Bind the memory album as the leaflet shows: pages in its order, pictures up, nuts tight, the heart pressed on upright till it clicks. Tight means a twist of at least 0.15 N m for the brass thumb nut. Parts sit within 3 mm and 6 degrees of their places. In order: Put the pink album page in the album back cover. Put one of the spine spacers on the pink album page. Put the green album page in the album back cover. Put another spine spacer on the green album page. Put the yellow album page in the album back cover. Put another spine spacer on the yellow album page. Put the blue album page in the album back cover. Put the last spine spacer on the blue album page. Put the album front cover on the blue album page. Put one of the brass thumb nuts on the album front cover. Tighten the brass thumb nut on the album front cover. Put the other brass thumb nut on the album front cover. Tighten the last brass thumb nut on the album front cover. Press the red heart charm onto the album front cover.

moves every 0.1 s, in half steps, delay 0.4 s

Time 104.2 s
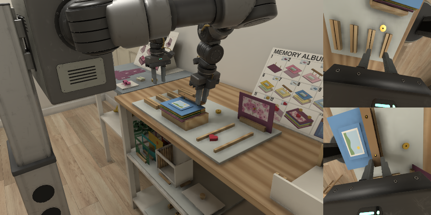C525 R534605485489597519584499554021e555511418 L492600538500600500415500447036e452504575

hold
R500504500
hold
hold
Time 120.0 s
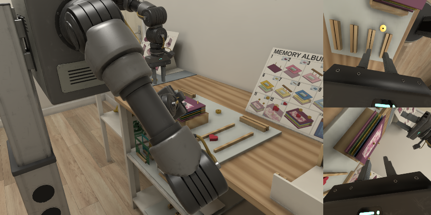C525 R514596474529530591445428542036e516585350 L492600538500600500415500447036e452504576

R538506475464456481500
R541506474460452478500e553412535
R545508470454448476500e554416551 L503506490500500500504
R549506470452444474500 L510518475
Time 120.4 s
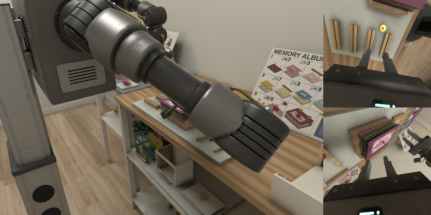C525 R521596469510548587424447538036e537558347 L492600538500600500415500447036e452504575

R551504468450440471500 L518532459
R551504468448440471500 L523542450
R547502470448442471500 L523542450
R543502472448442471500e532428615 L518540457
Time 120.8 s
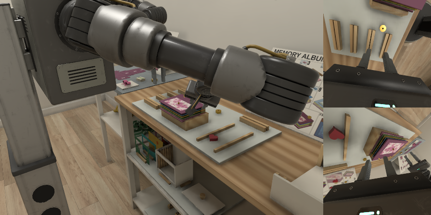C525 R529598463493570571407470520036e548540354 L492600537500600500415500447036e452505575

R536502477450444471500e523410621 L510536473
R530504481453444470500e510394629 L505532486
R521502486462456476500e498414612 L500524496
R513500493479478488500e496454562
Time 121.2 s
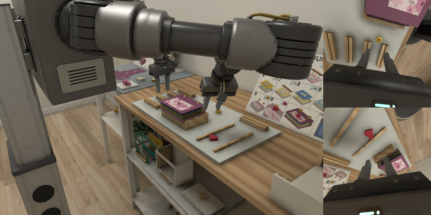C525 R540599456487592537402493484036e556528371 L497608528500600500415500447040e461512568

hold
hold
hold
hold
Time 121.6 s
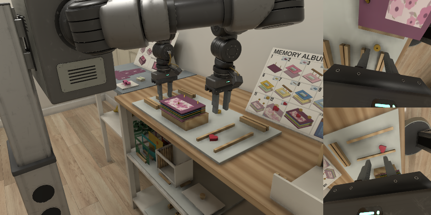C525 R546599452499600503415501448036e558509395 L498615524500600500415500447040e464517565

hold
R497500506 L498500504
hold
hold
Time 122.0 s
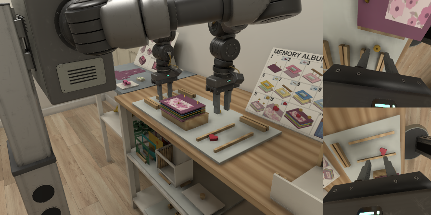C525 R547600451500600500416500446036e558507397 L498615523500600500415500447040e464517565

hold
hold
L498516500
L500532498
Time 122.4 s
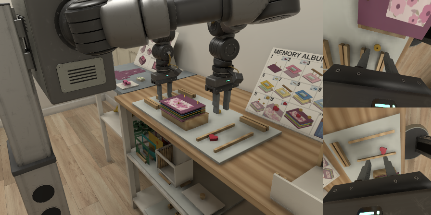C525 R547600452500600500416500446036e558507398 L498615524500600500415500447040e464517565

L500538498
L502536500
L500528500
L500520500
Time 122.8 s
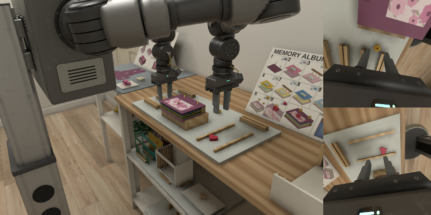C525 R547600452500600500416500446036e558507398 L498617524500600500415500447040e464518565

L500510500
L500506500
hold
hold
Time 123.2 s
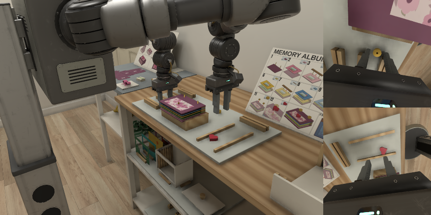C525 R547600452500600500416500446036e558507398 L498624524500600500415500447040e465524564

L498500500500498500460
hold
hold
L500498500
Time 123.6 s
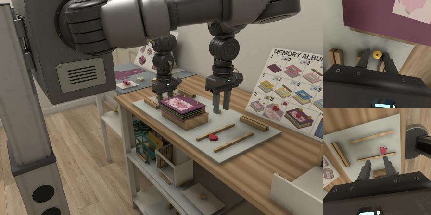C525 R547600452500600500416500446036e558507398 L498626524500600500415500447040e465525564

hold
hold
L500500500
hold
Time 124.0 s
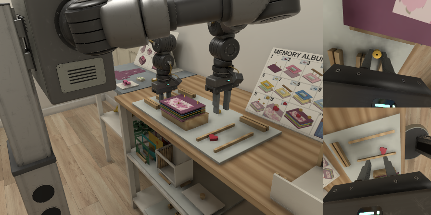C525 R547600452500600500416500446036e558507398 L498626524500600500416500446023e465525564

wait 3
L500500498
hold
L500500498
hold
hold
L500484500
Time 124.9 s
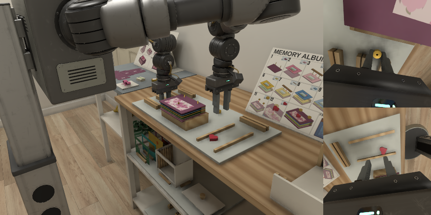C525 R547600452500600500416500446036e558507398 L498626524500600500416500446022e465525564

L500468498e504470498
L502452496502488500500
L507444493502474500500
L516438483500454500500
L528436474500436500500e516464481
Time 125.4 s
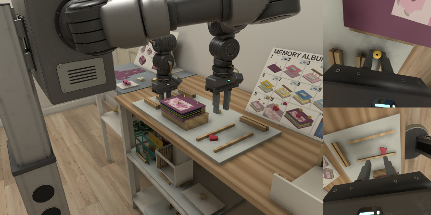C525 R547600452500600500416500446036e558507398 L498625524500600500416500446022e465525564

L539438467500426502500e527450462
L546440462500420502500e530450457
L552446458500416500500e531446449
L550460460500416500500e529468450
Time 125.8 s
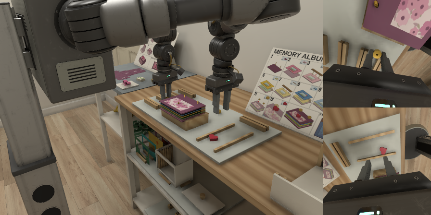C525 R547600452500600500416500446036e558507398 L500613522500600501428501431022e466517563

L547472466500418500500e526492456
L543486472500424500500e524510462
L530510483500444500500e516520475
L515524491500466498500
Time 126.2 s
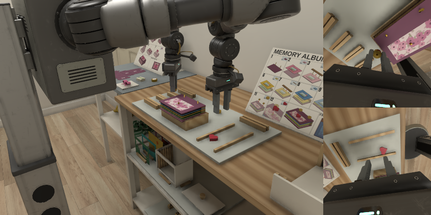C525 R547600452500600500416500446036e558507398 L510601514499600500478500402022e472506554

L502520498500484498500
hold
hold
hold
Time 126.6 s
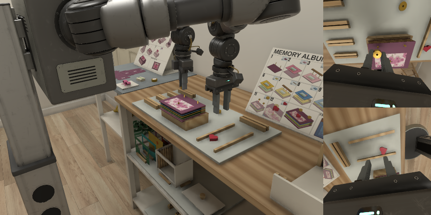C525 R547600452500600500416500446036e558508398 L519598508499600500531500405022e477507546

hold
hold
L502504500500500502500
L502508502498500504500
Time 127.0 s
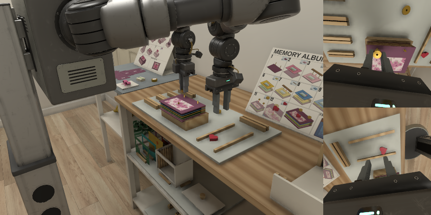C525 R547600452500600500416500446036e558507398 L519600508500600500538500407022e477509546

L502510502
L500510500
L500512500
L500510500
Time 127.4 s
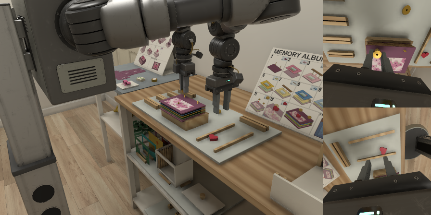C525 R547600452500600500416500446036e558507398 L519601508499600500538500407022e478509545

L500508500
L500506500
L500508500
L500508500
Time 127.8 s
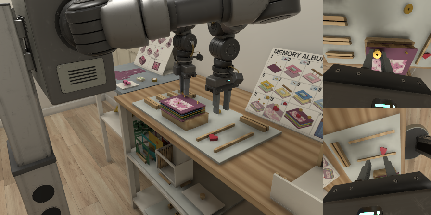C525 R547600452500600500416500446036e558508398 L519604508498600499537500407022e478511545

L500508500
L500500500
hold
hold
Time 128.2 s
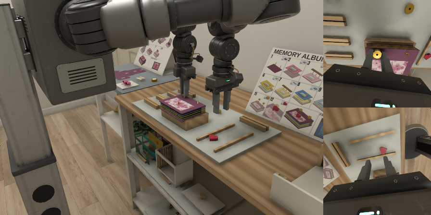C525 R547600452500600500416500446036e558507398 L519605508498600499538500407022e478513545

hold
hold
hold
L502500498500550498500
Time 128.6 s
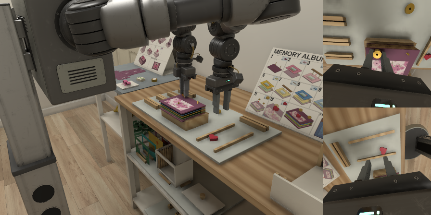C525 R547600452500600500416500446036e558508398 L519605508498600499537500407022e478513545

L502500500500600496500
L502500500500618496500e503470488
L502500498500622496500
L502500498500620498500
L502500498500622500500e503468484
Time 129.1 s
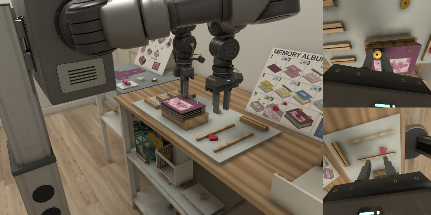C525 R547600452500600500416500446036e558507398 L519605508498600500514500401022e478512545

L502500498500622500500
L502500498500620500500e504470480
L502500498500620500500
L500500498500620500500e501484490
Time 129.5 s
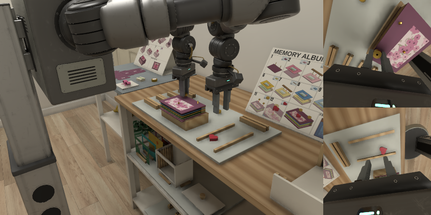C525 R547600452500600500416500446036e558508398 L519605508500600500432500427022e478506543

L500500498498622500500e500494496
L500500498500620500500e500494496
L500500498500620500500e502502496
L500500498500620500500e500506504
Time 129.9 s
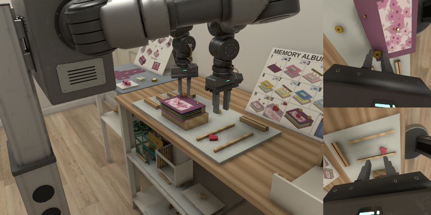C525 R547600452500600500416500446036e558508398 L520605508500600501400500508022e479500539

L500500498500620500500e500502502
L500500498500620500500e500502502
L500500498500622500500e500500500
L500500498500622500500e500498498
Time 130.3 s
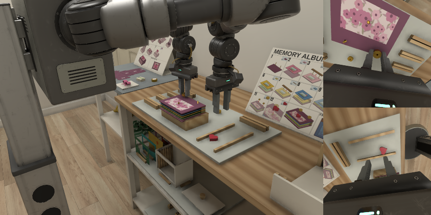C525 R547600452500600500416500446036e558507398 L520605508500600500444500583022e479499538

L500500500500622500500e500500500
L500500500500620500500e500502502
L500500500500618500500e500496498
L500500500500622500500e503500494
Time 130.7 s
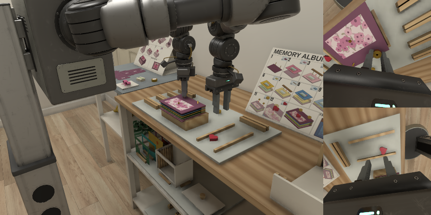C525 R547600452500600500416500446036e558508398 L520605508500600500530500595022e479499538

L500500500500622500500e500500500
L500500500500620500500e500500500
L500500500500620500500
L500502500500604500511
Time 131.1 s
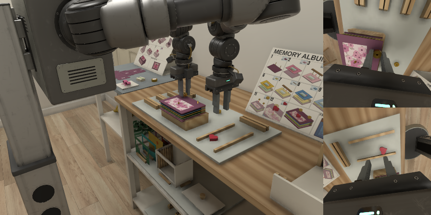C525 R547600452500600500416500446036e558507398 L520605508500600500593500537022e479499538

L502502500500520500500
L502500500500432500500
L500500502500388500500
L500500502500378500500
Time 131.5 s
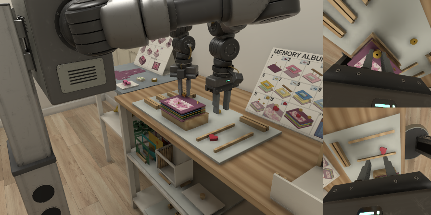C525 R547600452500600500416500446036e558508398 L519605508500600500587500451022e479497537

L498500500500380500500
L498500500502380500500
L500500498500378500500
L500500500500380500500
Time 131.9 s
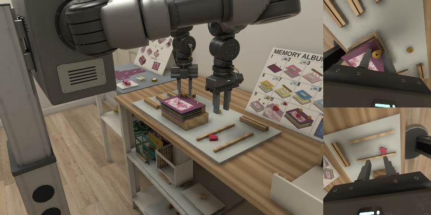C525 R547600452500600500416500446036e558508398 L520605508500600500600500496033e479500539

L500502502500380500500
L500500500500378500500
L500500500500380500500e500512502
L498500500500380500500e498502498
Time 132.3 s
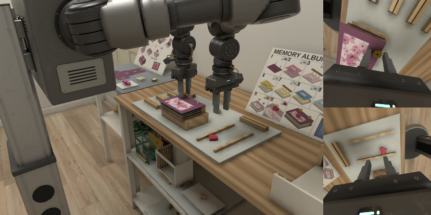C525 R547600452500600500416500446036e558508398 L520605508500600500565500576033e478507543

L500500498500380500500e500496498
L500500500500380500500e500500500
L502496502500378500500e500494500
L498502500500380502500e500500500
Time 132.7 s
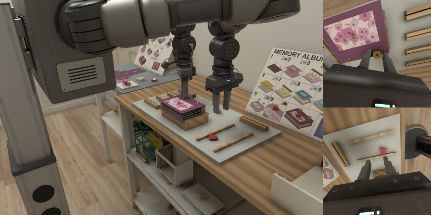C525 R547599452500600500416500446036e558507398 L520605508500600500482500598033e478512545

L498500500500382500500e500500500
L500498500500380500500e500498500
L500500500500380500500e500502500
L500502500500378500500e500502500
